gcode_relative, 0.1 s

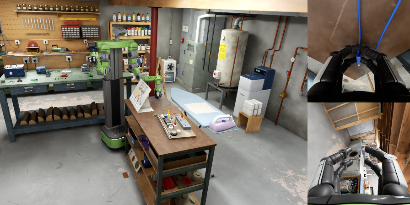R 580 -537 567, 90 -41 -11, 0 -24 97, 30, tips 18 -23 147, 18 23 147, -18 23 147, -18 -23 147. L 504 321 19, -3 6 -100, -89 -47 0, 0, tips 19 3 146, 18 -5 146, -18 -11 146, -18 11 146. Base. Camera 2643 -1319 1091, -74 55 -39, 58 81 4

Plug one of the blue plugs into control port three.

T2 G91 G1 X0.1 Y-0.5 Z7.3
